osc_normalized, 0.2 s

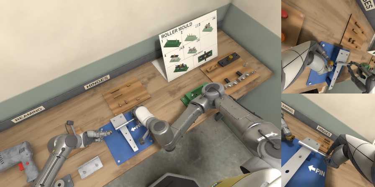R 557 -10 63, 32 7 -95, 95 -7 31, 5, tips 16 36 134, 17 64 135, 7 49 67, -11 47 60. L 567 144 58, -42 -89 -14, -42 6 91, 7, tips 16 -35 134, 17 -67 135, 7 -48 71, -11 -46 63. Camera 252 183 935, 41 -30 -86, -57 -82 2

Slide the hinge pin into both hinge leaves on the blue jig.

[0.006, 0.086, -0.001, 0.000, -0.094, 0.000, 1.00, 0.000, 0.000, 0.000, 0.000, 0.000, 0.000, 0.000, 0.000, 0.000, 0.000, 0.000, 0.000, 0.000, 0.000, 0.000, 0.000, 0.000, 0.000, 1.00, 0.000, 0.000, 0.000, 0.000, 0.000, 0.000, 0.000, 0.000, 0.000, 0.000, 0.000, 0.000]
